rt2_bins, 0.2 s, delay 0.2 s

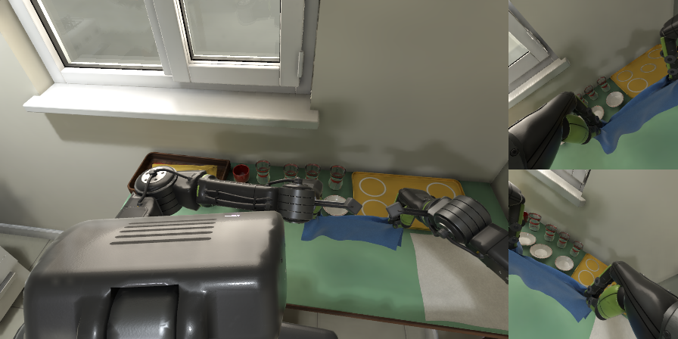R 454 -313 180, 8 13 -99, 99 5 9, 0, tips 14 37 122, 23 45 124, 4 50 122, -10 43 56, -22 42 51. L 452 -121 182, 9 -13 -99, -99 4 -10, 0, tips 13 -39 125, 23 -45 124, 7 -49 126, -10 -43 56, -22 -42 51. Base. Camera -32 -86 819, 68 16 -71, 18 -98 -5

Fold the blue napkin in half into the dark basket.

0 128 128 128 128 128 128 255 128 128 128 128 128 128 128 128 128 128 128 128 128 128 128 128 128 128 128 128 128 255 128 128 128 128 128 128 128 128 128 128 128 128 128 128 128 128 128 128
